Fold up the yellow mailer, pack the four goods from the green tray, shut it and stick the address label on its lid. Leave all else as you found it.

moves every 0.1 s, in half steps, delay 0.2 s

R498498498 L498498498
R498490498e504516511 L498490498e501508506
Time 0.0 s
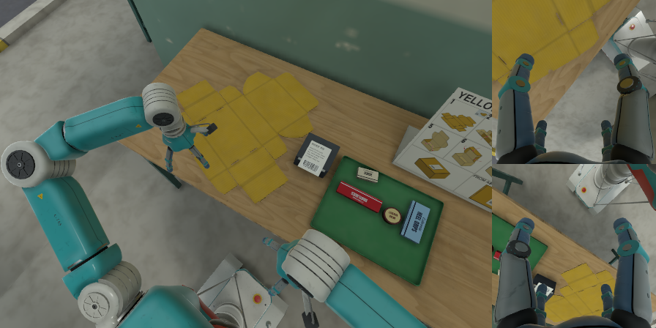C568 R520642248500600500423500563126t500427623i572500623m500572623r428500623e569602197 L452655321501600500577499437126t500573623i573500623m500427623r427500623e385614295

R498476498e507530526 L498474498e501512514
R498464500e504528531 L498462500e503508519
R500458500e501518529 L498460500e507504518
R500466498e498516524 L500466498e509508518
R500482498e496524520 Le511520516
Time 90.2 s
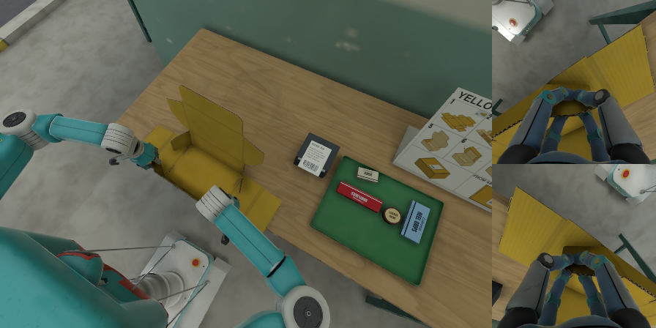C568 R480693287508599513423498564002t500492622i508500623m500507623r493500623e522644225 L409695331506599511409500542002t500508622i508500623m500493623r493500623e334645335

R493496515497464495500 L516496499501534506500
R493496515496464497500i481501488r519501487 L516496499501534504500
R491496515496464497500 L515496497501534504500
R492496513497464495500 L515496497501534504500
R490496512497464495500 L515496495499532504500
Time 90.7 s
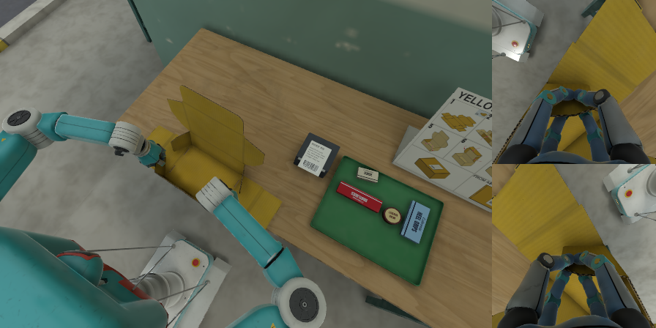C568 R479693291507599512406503534002t500492622i508500623m500507623r493500623e520642229 L413695331505599510428496570002t500508622i509500623m500493623r493500623e339643335

R488498512496464497500 L515496495499534504500
R488498512496464497500 L516498493501534504500
R488498510496464497500 L516498491501534504500
R486498510496464497500 L516498491499534504500
R486498510496464497500 L514498490499534504500
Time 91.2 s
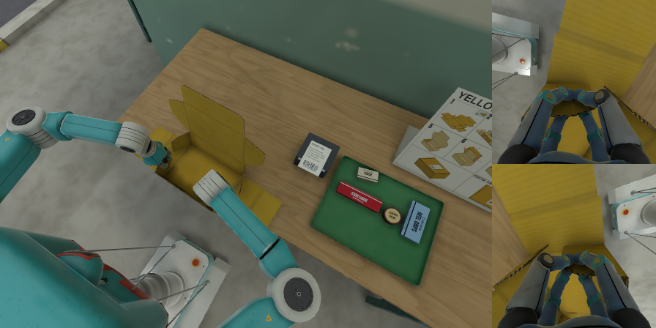C568 R476693295506599510400506499002t500492622i508500623m500507623r493500623e518641233 L418695330504600509454494589002t500508622i508500623m500493623r493500623e343642334

R484498507498464498500 L514498488499534504500
R483498505498464498500 L514498488499534504500
R483498505496464497500 L513498486501534504500
R485498505496466497500i481501488r519501487 L511498486502534502500
R483498503498466498500i481501488r519501487 L511498486500534502500
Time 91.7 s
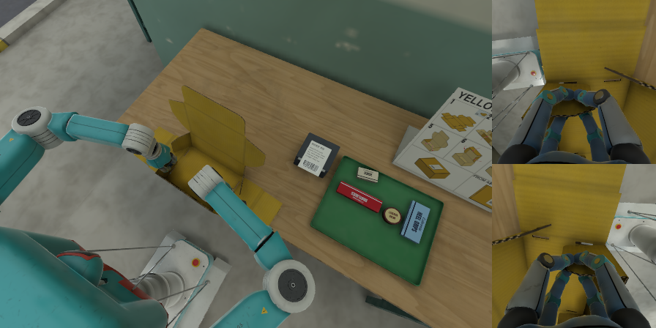C568 R472693298505599509407508465002t500492622i508500623m500507623r493500623e516640237 L422695327503600507486493599002t500508622i509500623m500493623r493500623e348641334

R481498503498464498500i481501488r519501487 L511498484499534504500
R481498503498464498500i481501488r519501487 L509498483499534504500
R484498501498464498500i481501488r519501487 L509500483499534504500
R482498499496464497500i481501488r519501487 L509500483499534504500
R480498496496464497500i481501488r519501487 L508498481499534504500
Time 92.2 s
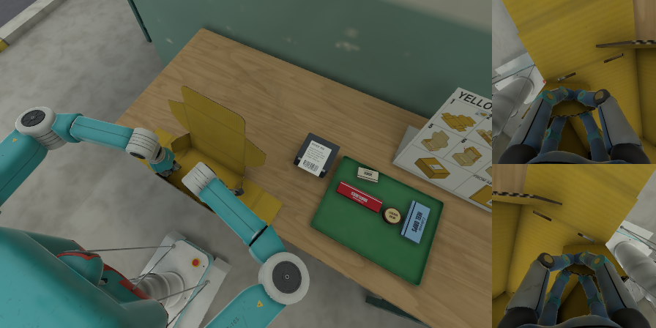C568 R468693299504600508424508436002t500492622i508500623m500507623r493500623e513639240 L425695323502600506519494598002t500508622i508500623m500493623r493500623e352640333

R482498497498464500500i481501488r519501487 L506498481500534502500
R482498497498464500500i481502488r519501487 L506500481500534502500
R486498497498472500500i481502488r519501487 L503500482500526502500
R492498499i481502488m501480487r519502487
R496496499502498500500i481502488m501480487r519502487
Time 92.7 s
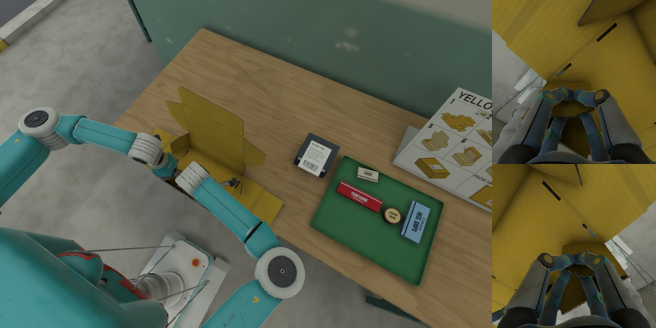C568 R463694298504600506450507414002t500492622i508500623m500507623r493500623e511639243 L426696319501600505549495587002t500508622i509500623m500493623r493500623e355639332

Rt500510494i481502488m501480487r519502487 L500498498500500500500
Ri481502488m501480487r519502487
Ri481502488m501480487r519502487
R504498503498508502500i481502488m501480487r519502487 L501500504498492500500t500489494m499519487
R511500508491522506500i481502488m501480487r519502487 L500502512491478502500
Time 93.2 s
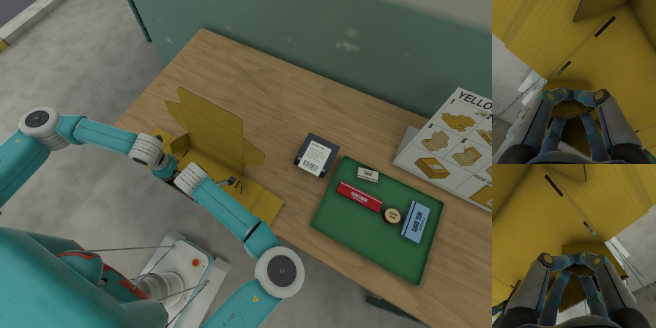C568 R463694298504600506453507412002t500492622i508500623m500507623r493500623e511638243 L427696318500600504552496586002t500508622i508500623m500493623r493500623e355639332

R517502509490534508500i481502488m501480487r519502487e500500502 L498504520491468504500e502500498
R519500506495538505500i481502488m501480487r519502487 L496504520495462503500
R518498501498538502500i481502489m501480487r519502487 L491500517498462502500
R516496499498538502500i481502489m501480487r519502487 L489498514500462500500
R517496497500538500500i481502489m501480487r519502487 L489500514500460500500
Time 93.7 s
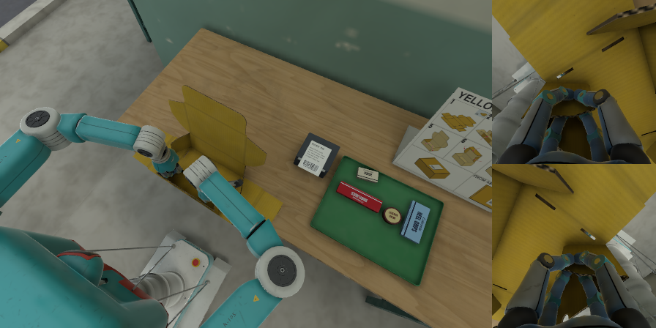C568 R466694300500600500432500426002t500492622i508500623m500507623r493500623e511638243 L426696322497600499530502595002t500508622i509500623m500493623r493500623e356639332

R517498497500536500500i481502488m501480487r519502487 L487498514502462500500
R517498495500536500500i481502488m501480487r519502487 L486498512502462500500
R518496493500538500500i481502488m501480487r519502487 L486498512500462500500
R516496493500538500500i481502488m501480487r519502487 L486498510500462500500
R516496493500538500500i481502488m501480487r519502487 L484498509502464500500
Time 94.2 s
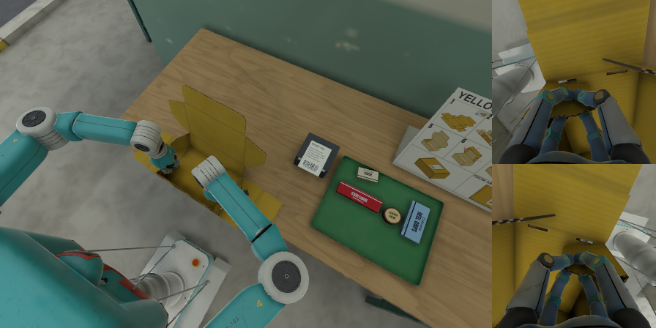C568 R471695299500600500411500454002t500492622i508500623m500507623r493500623e513639241 L423696326498600499494501600002t500508622i508500623m500493623r493500623e352640333

R516496491500536498500i481502488m501480487r519502487 L482498509502464500500
R514498488500536498500i481502488m501480487r519502487 L482498507500462502500
R512498488500538500500i481503488m501480487r519502487 L483498505500462502500
R513498486500538500500i481503488m501480487r519502487 L483498505500464500500t500488493i482500489m499519487
R510496490500528500500i481503488m501480487r519502487 L485498503500472500500
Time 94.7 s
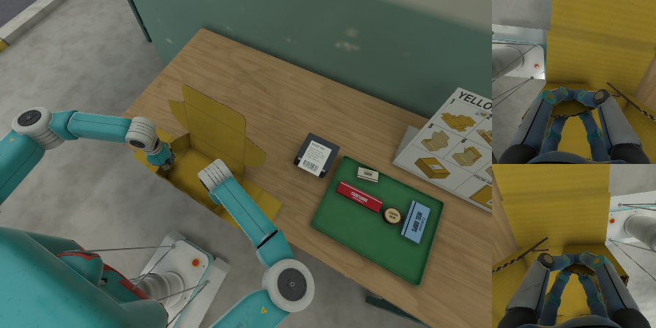C568 R476695297500600500401500488002t500492622i508500623m500507623r493500623e515640237 L419696329497600498460500592002t500508622i508500623m500493623r493500623e348641333

Ri481503488m501480487r519503487
R500498498500504500500i481503488m501480487r519503487
Ri481503488m501480487r519503487 L500498498500500500500
Ri481503488m501480487r519503487 Lm499519487
Ri481503488m501480487r519503487 Lm499519487
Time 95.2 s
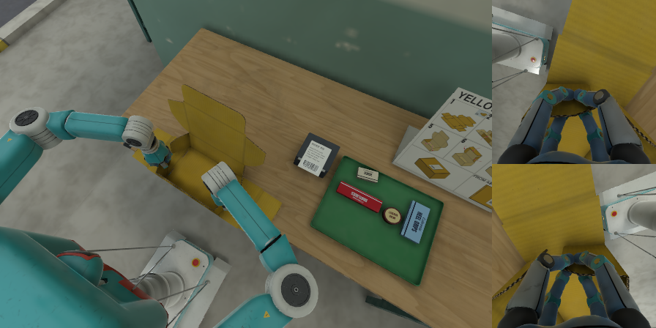C568 R477695295500600500400500505002t500492622i508500623m500507623r493500623e517640235 L417696330497600498445500584002t500508622i508500623m500493623r493500623e345642334

Rt500505497i490501495m501489494r510501494 Lt500494497i491500495m499510494r510500495
Rt500501500i499500500m500499500r501500500 Lt500501500i499500500m500501500r501500500
Rt500499500i501500500m500501500r499500500 Lt500502500i501500500m500499500r499500500
Rt500497500i503500500m500503500r498500500 L498498498t500503500i503500500m500498500r497500500
Rt500496499i504500499m500503499r497500499 Lt500503499i504500499m500496499r496500499
Rt500491500i510500499m500510499r491500499 Lt500508500i508500500m500490500r490500500
Rt500485500i516500499m500517499r484500499 Lt500515500i515500499m500483499r484500499
Rt500490501m500513500r487500500 Lt500511500i512500500m500486500r488500500
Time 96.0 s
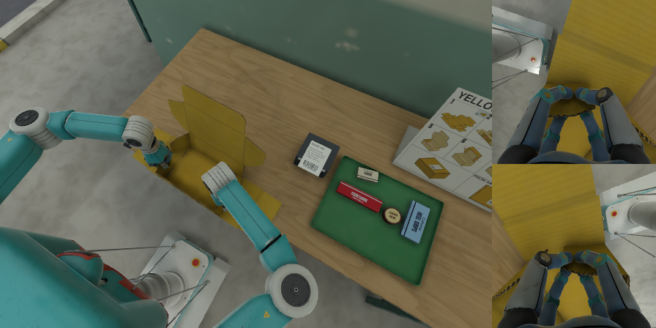C568 R477695295500600500400500505009t500488622i512500623m500510623r489500623e517640235 L417696330497600498445500584009t500512622i512500623m500490623r489500623e345642334

Ri507500501r492500501 Lt500506500i507500500m500492500
Ri502500501m500502501
R498482498 L498482498502500498500
R497458495502500498500i499500500 L497456495505500497500
R499442492506500499500 L495440495505498495500e486464508
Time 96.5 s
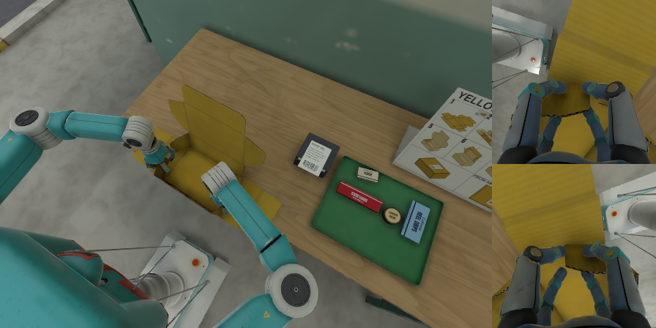C568 R477694295500600500400500505034t500476623i525500623m500524623r476500623e517640235 L417696329497600498445500584035t500524623i524500623m500476623r477500623e345642334

R502444488508500501500 L491440496505498493500
R509454483513502505500 L484448499505498487500
R518464479519506510500 L475458502502496480500
R525474474521508516500e538490426 L467470504498494475500
R530482469525510519500e539496410 L462480509498492469500
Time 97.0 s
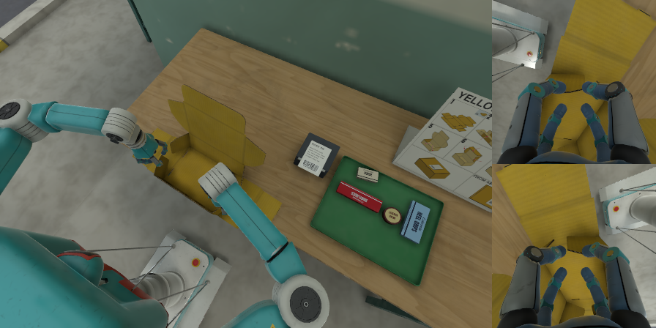C568 R479682293498600509400498506034t500476623i524500623m500524623r476500623e520635231 L414683330506600503444501583035t500524623i524500623m500476623r476500623e340635336

R532486467529510522500 L455484512496490465500
R532488467529510522500 L453486512496490465500
R534488468529510520500 L453486512498490465500
R534488468529508520500 L453488512498492465500
R531492463529506520500 L451492509496494465500
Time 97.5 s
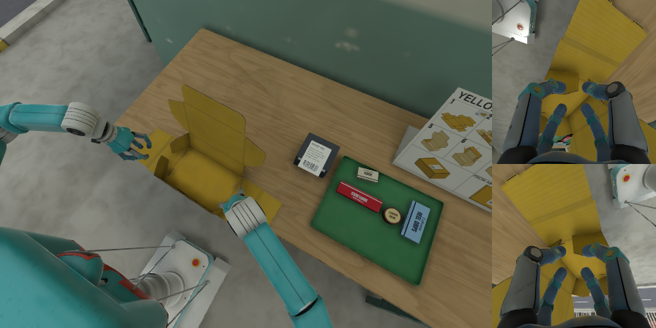C568 R487678285482592534403477512034t500476623i524500623m500524623r476500623e530634206 L404678333536593502440521577035t500524623i524500623m500476623r476500623e315637334

R530498461529504518500 L450496507499494463500
R530506457532502516500 L446504504503498464500
R529514451534498514500 L443512500507502465500
R526520450533496510500 L443518498508504467500
R522520455529496507500 L448520496507506471500
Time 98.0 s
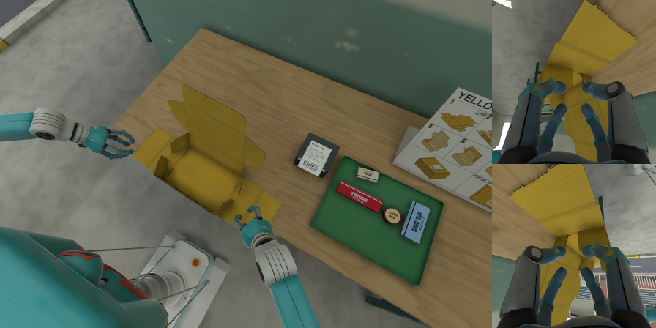C568 R495678275470575559409458506034t500476623i524500623m500524623r476500623e530631177 L391677335565576504447541575035t500524623i524500623m500476623r476500623e287638323

R520520459527494507500 L452522495507506473500
R521520461525494507500e482500454 L456520496507504475500
R521520463526496505500 L458518498509504475500
R519518465525496507500 L460520499508506477500
R521526465526496511500 L462528499505506474500
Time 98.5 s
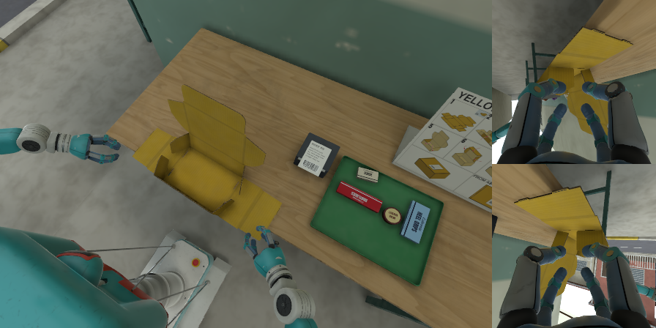C568 R501683264462555574413452490034t500476623i524500623m500524623r476500623e524625159 L378683334583556505463548579035t500524623i524500623m500476623r476500623e269634307

R523536466528496513500e452636442 L461538501502504470500
R520546477527498519500e441654465 L469548504498502467500
R516554493522500524500e436654492 L484556509492502466500
R513562506519500528500e435644521 L499562514488502467500
R512564514519500530500e435632541 L507566518483500468500
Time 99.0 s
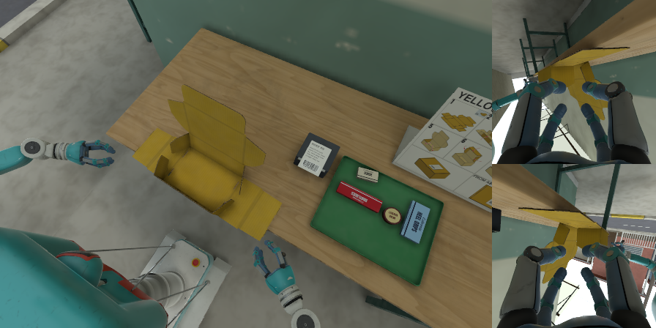C568 R506692257454529584420445476034t500476623i524500623m500524623r476500623e514654145 L369692335595530503480555581035t500524623i524500623m500476623r476500623e263658289

R509566516519500532500e435616555 L509566516481500468500e576610465
R507564516517500530500e439598564 L510564514483500470500e586602465
R502540511511500518500e461556546 L509542508489500480500e561560481
Le523520494
R500498500500500502500
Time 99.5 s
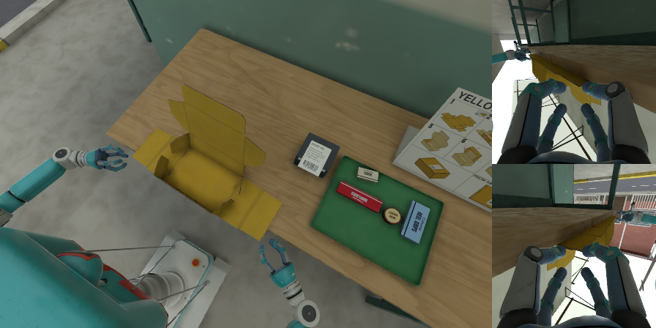C568 R509709260450501586438430465034t500476623i524500623m500524623r476500623e496688156 L370709339600501501499570572035t500524623i524500623m500476623r476500623e280689278

hold
R500498500500500500500
R498498500 L502498500
R489496506500504500500 L525498509500504500500
R477496514500508500500 L551498520500508500500
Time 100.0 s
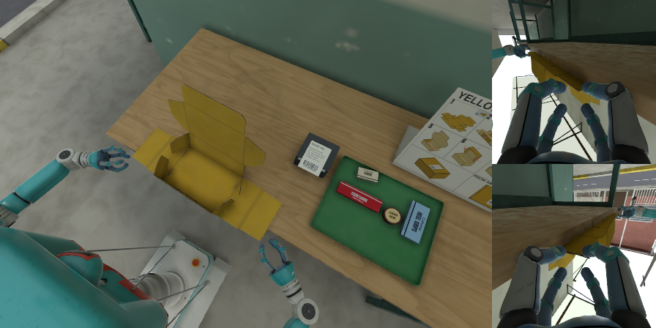C568 R509710261450500586439429464034t500476623i524500623m500524623r476500623e494691158 L371710339600500501499570571035t500524623i524500623m500476623r476500623e283692278

R478498522 L554498516
R481498525 L540498505
R483498527 L533496500500500500500
R487498526 L534494502t500505503
R493498517 L526494505t500508504
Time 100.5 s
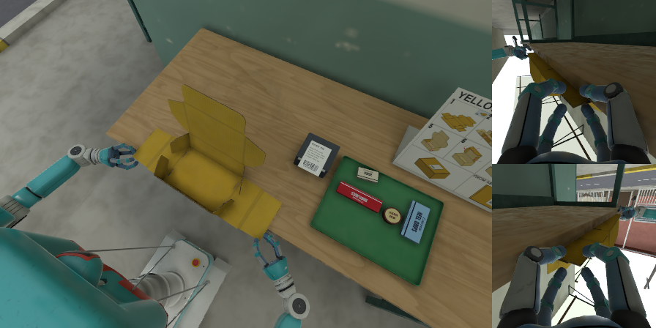C568 R503709266453500588438429466034t500476623i524500623m500524623r476500623e492693158 L381710341600500497502570571029t500518620i524500623m500476623r476500623e290694284

Lt500511505
R502500502 Lt500513505
Lt500515506
Lt500517506
L515492509t500519506
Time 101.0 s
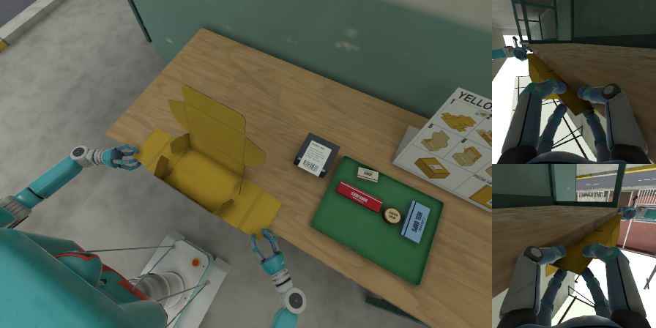C568 R502709269453500588438429466034t500476623i524500623m500524623r476500623e492694161 L383710341600501498501571570026t500516620i524500623m500476623r476500623e291694284

L515492509t500520506
R504502503 Lt500522506
Lt500523506
Lt500524507
Lt500525507
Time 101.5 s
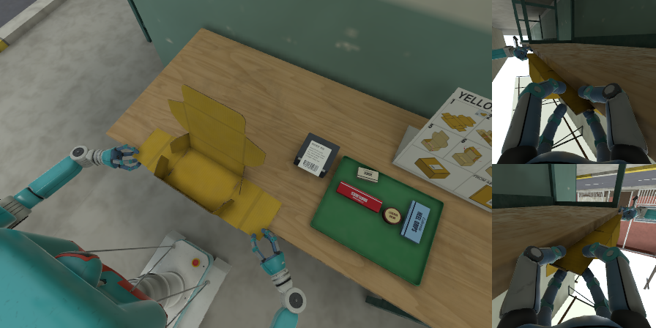C568 R502709269453500588438429466034t500476623i524500623m500524623r476500623e492694161 L383710340600501497501571570028t500517620i524500623m500476623r476500623e291694284

Lt500526507
Rt500505500i494500500m500494500r505500500 Lt500506505i496500500m500504500r504500500
Lt500501503
Rt500505500i494500500m500494500r505500500 Lt500500502m500504500r504500500
Rt500505500i494500500m500494500r505500500 Lt500500502i496500500m500504500r499500500
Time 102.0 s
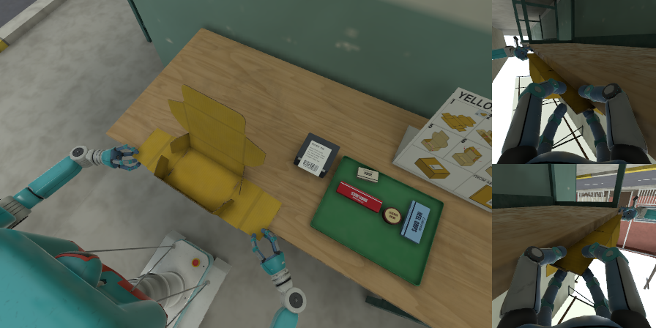C568 R502710269453500588438429466030t500478623i522500624m500522624r478500623e492694161 L383710340600501497501571570026t500516621i522500623m500477623r478500623e290694284

Rt500505500i494500500m500494500r505500500 Lt500500502i496500500m500499500r499500500
Rt500505500i494500500m500494500r505500500 Li496500500m500499500
Rt500505500i494500500m500494500r506500500 Lt500500502i496500500
Rt500505500i494500499m500494499r506500500 Lt500499502i496500500
Rt500505500i494500499m500493499r506500499 Lt500499502i496500500
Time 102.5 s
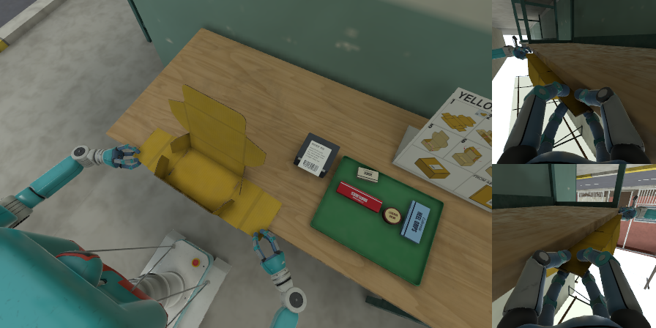C568 R502710269453500588438429467014t500486623i514500624m500513624r485500623e492694161 L384710341600501498501571570019t500510621i517500623m500478623r478500623e291695284

Rt500505500i494500499m500498499r506500499 Lt500498502i496500500
Rt500505500i495500500m500499499r501500499 Lt500498501i496500500
Rt500502499i497500498m500495497r503500498 Lt500497501i495500500
Rt500506496i490500494m500486493r511500494 Lt500497501i495500500
Rt500509494i486500491m500481490r516500491 Li495500500
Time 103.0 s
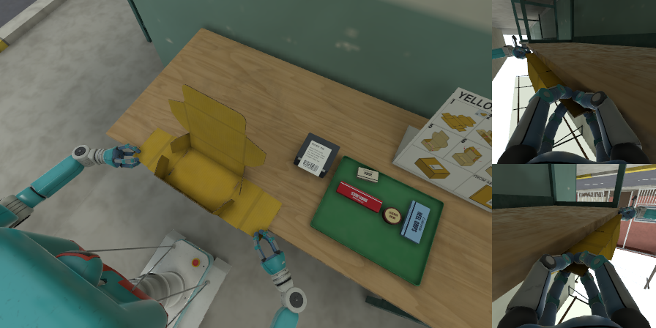C568 R502710269453500588438429466007t500492624i508500624m500512624r489500624e492694161 L385710341600500497502571570014t500505622i512500623m500478623r478500623e292695284

Rt500509494i486500491r516500491 Li494500500
Rt500510494i484500490m500481489r516500490 Li493500499
Rt500511493i483500488m500480488r518500489 Lt500499499i495500497m500503499r503500499
Rt500512493i482500488m500479487 Lt500494497i489500493m500510497r509500497
Lt500493496i487500492m500511496r511500496
Rm500480487 Lt500495497i490500495m500506498r506500498
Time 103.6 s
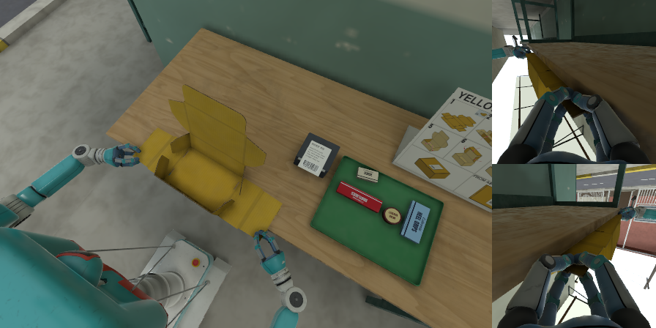C568 R502709269453500588438429466003t500493622i507500622m500509623r491500622e492694161 L385710341600500497502571571011t500502623i509500625m500478623r478500623e292695285

Lt500490494i484500490m500510495r510500496
Lt500486491i478500486m500515492r514500493
R500490500495502493500 L500488500503500507500
R500470500487502481500 L502468500511500518500t500489493i481500488m500511494r510500495e463466524
R498452502483500472500t500508496i488500493m500485492r512500494e554444469 L503450496517502528500t500488492i480500487m500512494r511501494
R493448505481498470500t500508495e564430473 L507446495521502530500i479500486m500513493r512501493
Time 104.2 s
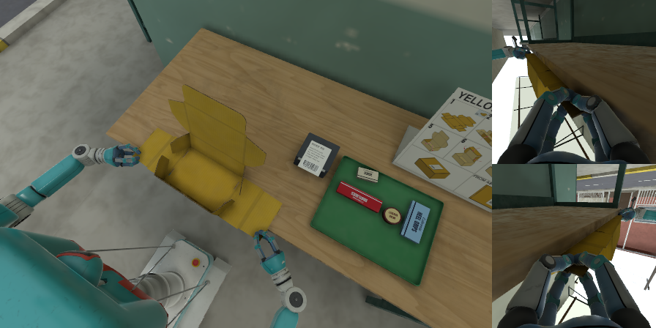C568 R502709269453502588436430468002t500493622i507500622m500509623r491500622e493693160 L385709342600502497501570571003t500500622i508500623m500484621r485500621e291694285

R489448506481500468500e567420480 L511448494521500530500m501513493r512501493
R484448507481500468500i486500492m500484491r514500492 L514448490521500530500r512501494
R480450511481500470500t500510494i484500490m500482489r516500490 L517448487519500530500t500487492m501513494r512501494
R477452514481500470500t500511493i483500489m500481488r518500489 L519450485519500530500m501512494r512502494
R473452515481498470500t500512493i482500488m500480487r518500488 L521452484519502530500m501512494r513502493
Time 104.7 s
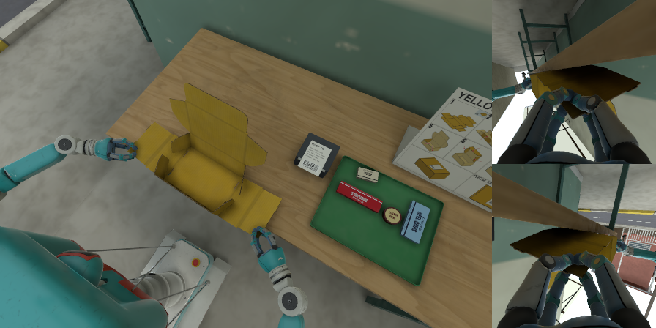C568 R501697270458530585418446479003t500493622i507500623m500509623r491500623e509673154 L387697341595530500483554583002t500500622i508500623m500485621r485500621e278675298

R471454515481498470500t500511493 L526454480517502530500t500487491m501511494r513502493
R469458515481498470500 L528458479517502530500m501511495r513502494
R467460516479500470500 L531462477519500532500m501511495r513503494
R466464520479502470500 L533466478519498532500m501511495r513503493
R465468522481502470500 L535468478519500532500t501486491m501510495r513503493
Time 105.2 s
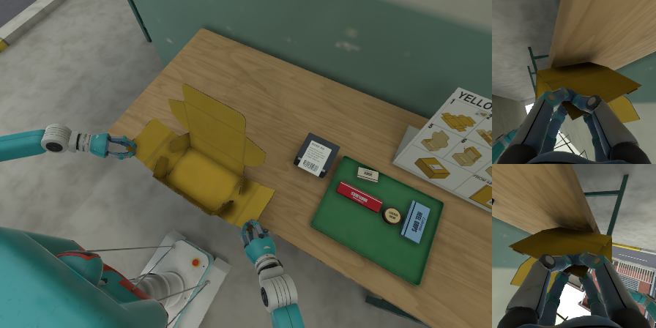C568 R495686274470556577406469485002t500493622i507500622m500508623r491500623e525644162 L392685337583555507472531591002t500501622i508500623m500486621r484500621e279652313

R463470524481500472500 L537472476517500532500t501486491m502510495r513504493
R461474525479500472500 L539474477517498532500t501486491m502510495r513504493
R458478527479500470500 L541476475519500532500t501486491m502510495r513504493
R456482527479500470500 L542480473519500532500t501486491m502510495r513505493
R454486526479500470500 L544484473519500532500t501486491m502510495r513505493
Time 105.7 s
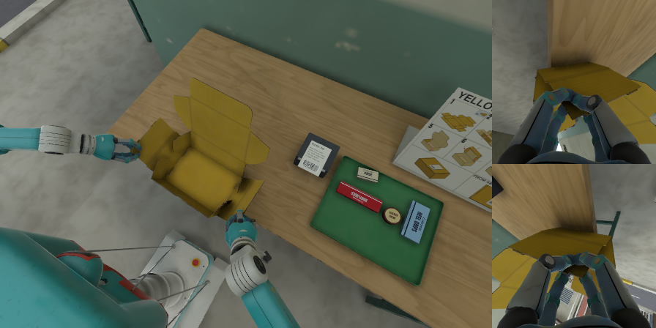C568 R487677279490575566401495490002t500493622i507500622m500508623r491500622e529645182 L401677332564575520465504594002t500501622i508500623m500486621r484500621e295649325

R454490528479500470500 L544486473519500532500t501486491m502510495r513505493
R454494528479500470500 L544490473518498534500t501486490m502510495r513505493
R452498528479500470500 L544492473518498534500t501486490m502510495r513506493
R454502526479500470500e453470613 L541496475519500530500t501486490m502510495r513506493e611464504
R464506520483500468500e456456594 L533498478522500526500t501486491m502510495r513506493e594454497
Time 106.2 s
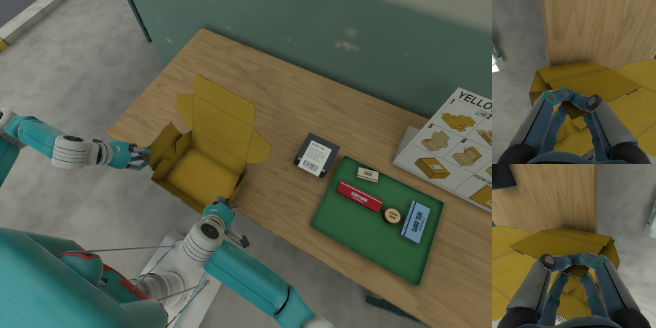C568 R477672285514585551403523489002t500493622i507500622m500508623r491500622e526644216 L411673325540585535468477592002t500501622i508500623m500486621r484500621e325643335

R487518506487500469500e471456558 L510508492522500524500t501486491m502509495r513507493e560450497
R521536486489500472500e495460513 L477526514523500520500t501486490m502509495r513507493e512458502
R542562473492498476500e511470486 L456554527519500516500t501486490m502509495r512507493e483490503
R541590477494498487500e514494478 L458586529510500512500t501485490m502508496r513507493
R527584489497500495500 L472584521t501485490m502506497r514508492
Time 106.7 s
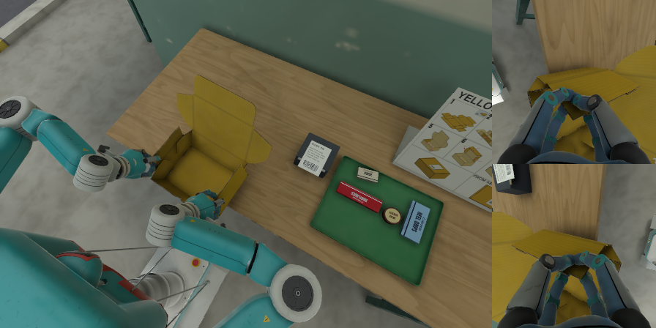C568 R473673287539583541414548485001t500494622i508500622m500508623r491500623e518632235 L415674323520582553477451584001t500501622i508500623m500486620r484500621e344630335

R509544498 L491548506t501485490m502506497r516508491
R498512502t500508495i480501488r520501488 Lt501485490m502506497r516508491
Ri480501488r520501487 Lt501485491m502506498r516508491
Ri480501488r520501487 L507504495t501485491m502506498r516509491
Ri480501488r520501487 Lm502506498r516509491
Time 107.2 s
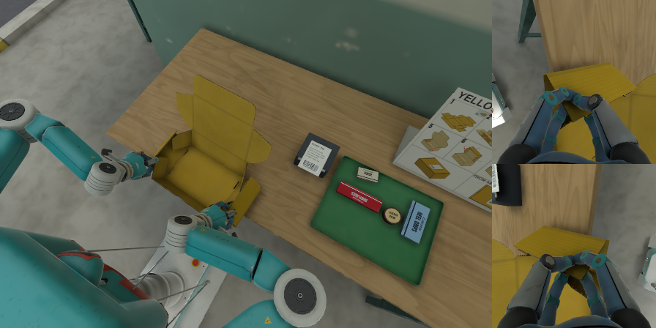C568 R480688283546580538418555482001t500494621i509500622m500509623r490500623e520633232 L407687328514580558480445581002t500501622i508500624m500486621r482500622e339635336

Ri480501487r520502487 Lt501485490m502506497r517509491
Ri480502487r520502487 L507504495497500495500t501485490i478501485m502505497r517509491
Ri480502487r520502487 L507502495t501485490i478501485m502505497r517509491
R496482501503500507500i480502488r521502487 L505484497495500493500t501485490i478501485m502505497r517509490
R502448498506500511500i480502488r521502487 L498450500492500488500t501485490i478502485m502505498r517509490
R505436497506500511500i480502488r520502487 L496438501492498488500t501485490i479500486m502505497r516509490
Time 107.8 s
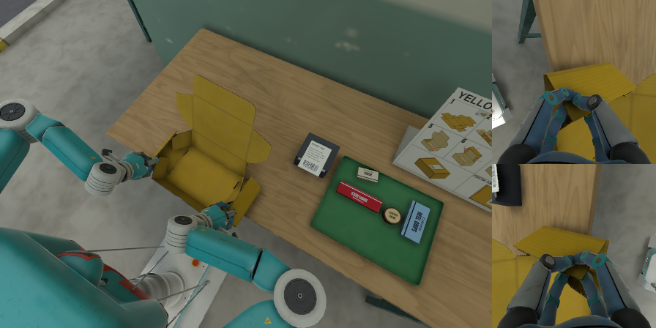C568 R480688283546580538418555482001t500494621i509500622m500509623r490500623e520633232 L407687328514580558481444581002t500501623i508500624m500486621r482500622e340635336

R501462496i480502487m501480487r520502487 L496462499t501485490m502505497r515509491
Rt500507496i484502490m501483490r516502490 L498488500497500495500t501485490m502506497r514509492
Rt500505497i486502492m501486492r514502492 Lt501487492i482500489m502505498r510508495
Ri486502492m501486492r514502492 Lt501486491i480500487m502507497r512508494
Ri486502492m501486492r514502492 Lt501486490i479500486m502508497r513508493
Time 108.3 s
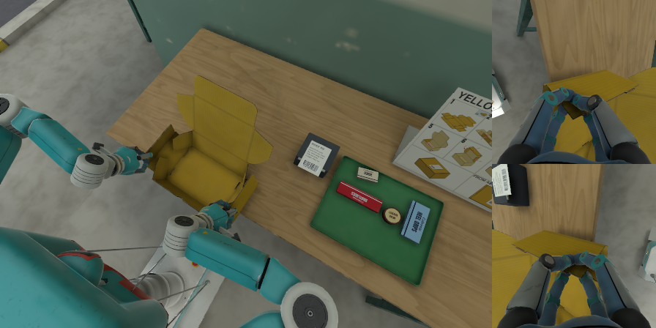C568 R481679282541582540415550484002t500493622i508500622m500508623r491500623e522627228 L407678328518582555477449583002t500500622i508500623m500485621r484500621e335630336

Rt500503499i492501496m500492496r508501496 L500498498t500492495i488500493m501504498r507503497
Rt500501500i499500500m500499500r501500500 Lt500499500i499500500m500501500r501500500
Rt500499500i501500500m500501500r499500500 Lt500501500i501500500m500499500r499500500
Rt500498500i503500500m500502500r498500500 Lt500502500i502500500m500497500r498500500
Rt500496499i504500499m500503499r497500499 Lt500503499i503500499m500496500r497500499
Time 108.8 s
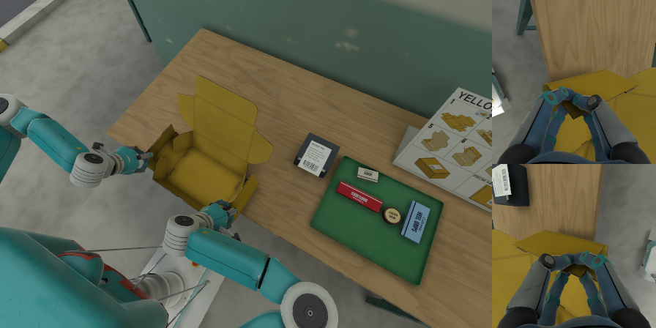C568 R481678283541582540415550484004t500492623i508500623m500509624r490500624e522627228 L407678328519582554477450583003t500502623i510500624m500485621r483500622e335630336

Rt500492500i508500500m500508499r493500499 Lt500512501i507500499m500491501r492500500
Rt500483500i518500500m500518499r483500499 Lt500523500i515500499m500482502r480500501
Rt500476501i525500500m500523500r478500500 Lt500531499i522500499m500475501r474500501
Rt500475500i527500500m500527500r473500500 Lt500527499i527500500m500471501r471500501
Rt500473500i528500500m500528500r472500500 Lt500527500i529500500m500470500r471500501
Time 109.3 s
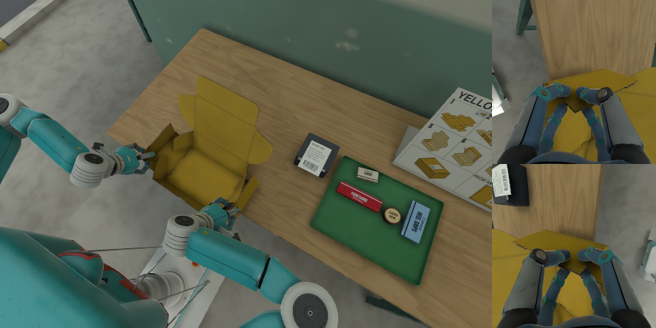C568 R481679283541582540415550484027t500480623i519500623m500520623r480500623e522627228 L407678328519582554477450583032t500518623i519500623m500473623r471500622e335631336

Rt500473500i528500500m500529500r471500500 Lt500527501i529500500m500470500r471500501
Rt500479500i524500500m500525500r475500500 Lt500524500i525500499m500476499r481500500
R500496500t500486500r484500500 Lt500516500m500487499r488500499
Rt500492500 Lm500498499r497500499
Rt500496500 Lm500504500r501500500
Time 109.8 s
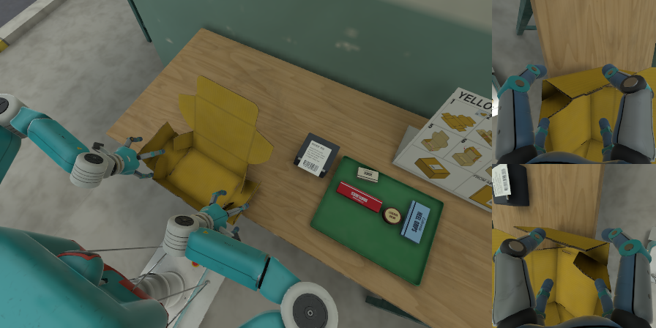C568 R481679283541582540415550484104t500441623i558500624m500559624r441500624e522627228 L407678328519582554477450583114t500559624i558500624m500432624r432500624e335631336

Lm500506500r504500500
Ri501500500 Li501500500r506500500
hold
R495488493 L497488493
R486472485 L493472480
R482460478 L489460473
